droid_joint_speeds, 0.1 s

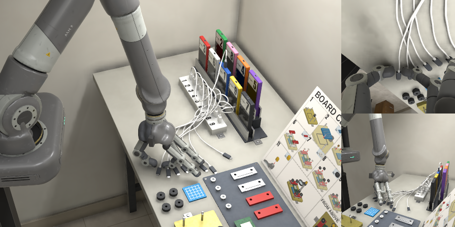R joints -39 40 -16 129 -1 15 38, 433 110 5, 5 -17 -98, 95 -31 10, 14, tips 0 -19 157, 30 125 157, 0 18 160, -30 125 157. Torso joints 843. Base. Camera 361 -1024 1251, 7 74 -67, 100 -9 1

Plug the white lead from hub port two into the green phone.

[0.00, 0.00, 0.00, 0.00, 0.00, 0.00, 0.00, 0.93, 0.000, 0.040, -0.003, 0.000, 0.000, 0.000, 0.000, -0.045, -0.002, 0.000, 0.000, 0.000, 0.000, 0.000, 0.000, 0.00]
